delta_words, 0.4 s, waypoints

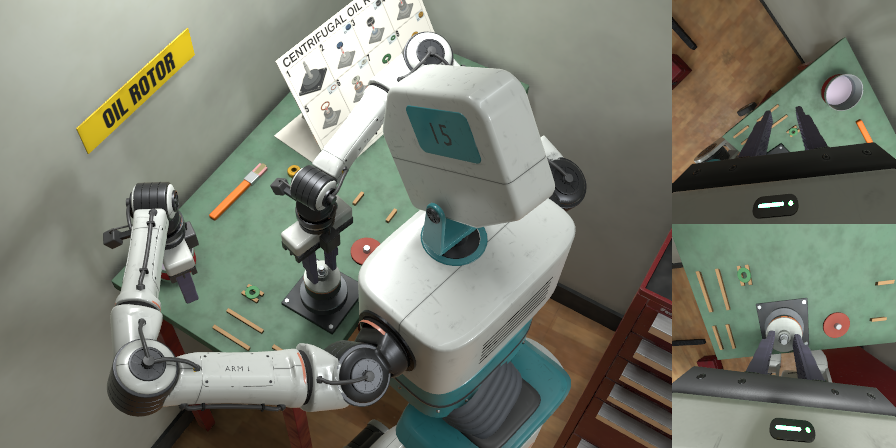R -78 1319 805, 0 100 0, 75 0 66, 34. L -325 1270 749, 0 100 0, -43 0 90, 44. Base. Camera 2276, -3 82 57, 100 4 0

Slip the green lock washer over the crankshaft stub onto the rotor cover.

R left 5 up 63 away 22 cw 2 open 11 L right 18 down 16 away 11 cw 10 B500500500
